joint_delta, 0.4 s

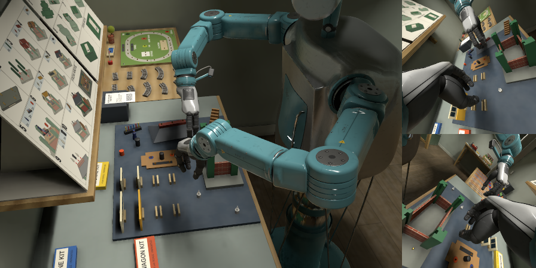R joints 88 39 -87 107 98 -52 -23, 434 -49 145, 0 5 -100, 8 100 5, 27, tips 15 26 124, 22 68 126, 4 67 125. L joints 104 58 -105 114 95 -41 -7, 467 163 162, 3 -5 -100, -50 86 -6, 25, tips 15 -27 124, 22 -67 125, 5 -67 126. Torso joints 327. Base. Camera 562 1007 915, -12 -80 -60, -99 15 -1

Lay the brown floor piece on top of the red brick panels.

R466481475392404570600503t501498500i499501499m500502500 L499500500499500501499501t500500500i500500500m500500500
